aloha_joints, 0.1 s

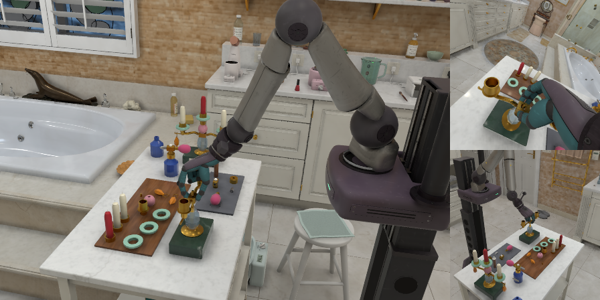R joints -23 44 -30 120 -50 -34 69, 524 44 986, 3 25 -97, 100 -4 1, 17, tips 15 31 124, 24 63 125, 6 63 125, -10 42 56, -22 42 51. Torso joints 822. Base. Camera 311 981 1602, 12 -89 -44, -99 -15 4
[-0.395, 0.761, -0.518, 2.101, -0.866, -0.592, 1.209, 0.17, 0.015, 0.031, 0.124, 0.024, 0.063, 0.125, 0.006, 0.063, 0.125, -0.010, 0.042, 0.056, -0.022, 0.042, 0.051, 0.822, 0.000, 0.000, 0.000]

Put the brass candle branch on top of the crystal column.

[-0.402, 0.784, -0.524, 2.104, -0.838, -0.612, 1.191, 0.02, 0.017, 0.050, 0.118, 0.023, 0.053, 0.122, 0.006, 0.054, 0.121, -0.011, 0.042, 0.056, -0.022, 0.042, 0.051, 0.822, 0.000, 0.000, 0.000]
